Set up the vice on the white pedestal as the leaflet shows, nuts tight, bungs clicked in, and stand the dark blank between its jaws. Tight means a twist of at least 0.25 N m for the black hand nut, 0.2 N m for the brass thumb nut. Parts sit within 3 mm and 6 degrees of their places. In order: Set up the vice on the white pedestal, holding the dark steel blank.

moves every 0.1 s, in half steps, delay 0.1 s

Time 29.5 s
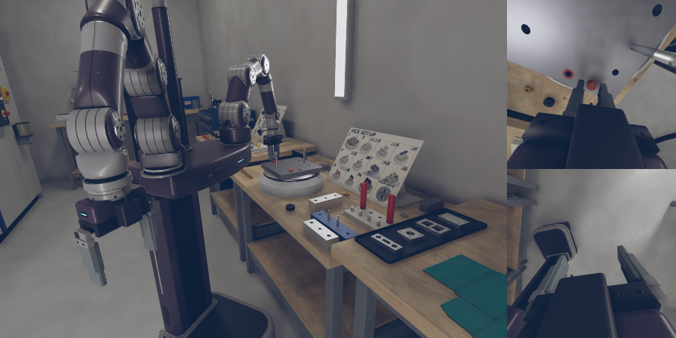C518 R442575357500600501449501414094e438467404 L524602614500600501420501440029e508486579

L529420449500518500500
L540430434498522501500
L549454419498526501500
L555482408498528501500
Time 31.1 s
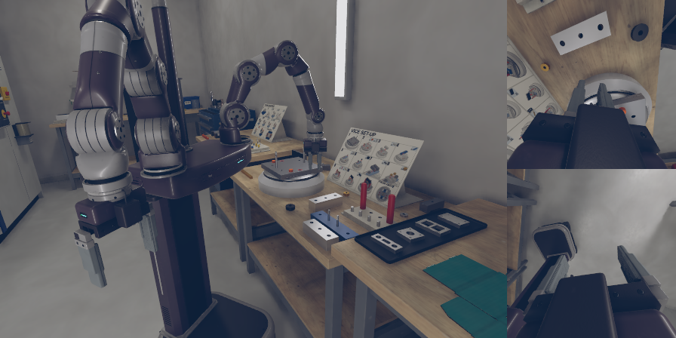C518 R442575357500600501449501414094e438467404 L566600545500600502401499515026e534481537

L554538411497532499500
L556538410497534499500
L555538408497532499500
L555536408499530498500
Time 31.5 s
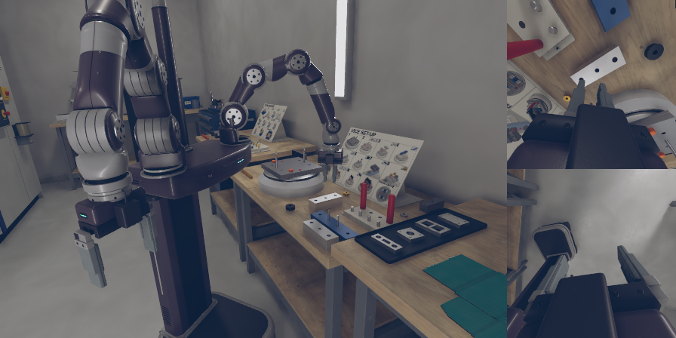C518 R442575357500600501449501414094e438467404 L578608526499600502407499537026e544491525

L554536411498532496500
L552536416497530497500
L536536440497520499500
L520532466497512499500
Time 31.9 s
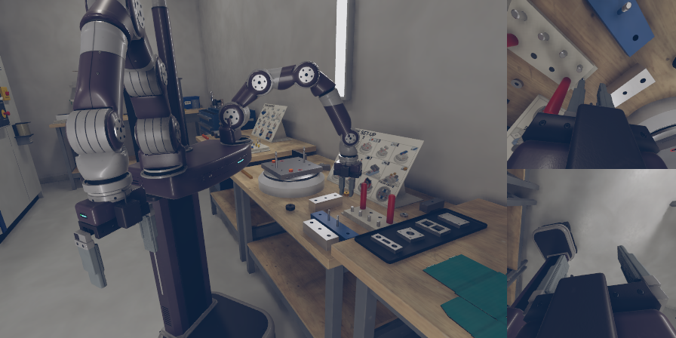C518 R442575357500600501449501414094e438467404 L589616507500600502418499557026e550502513

L509520485
hold
hold
L498498501
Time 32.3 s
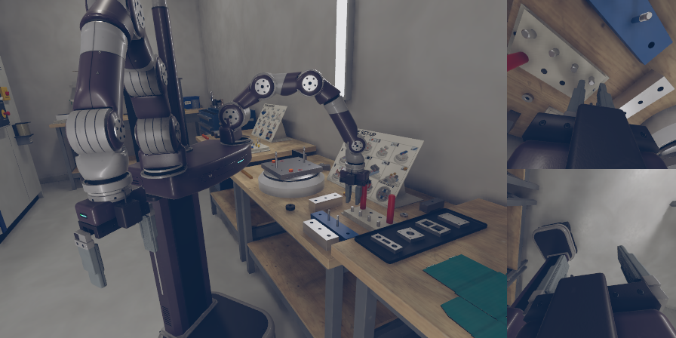C518 R442575357500600501449501414094e438467404 L592620502500600501421500561026e552507511

hold
hold
hold
L499498503
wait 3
L499512503
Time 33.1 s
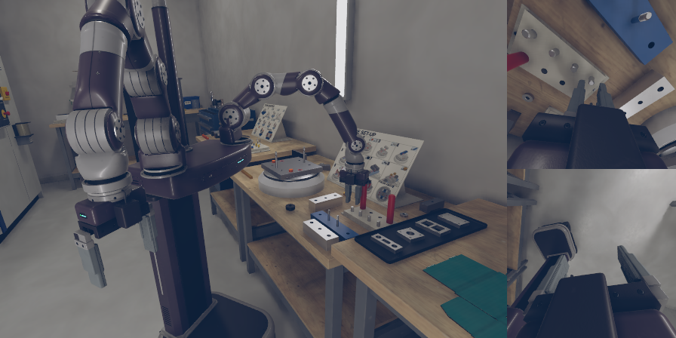C518 R442575357500600501449501414094e438467404 L592620502500600501421500561026e552507511

L497526503
L497530503
L499526503
L498518501
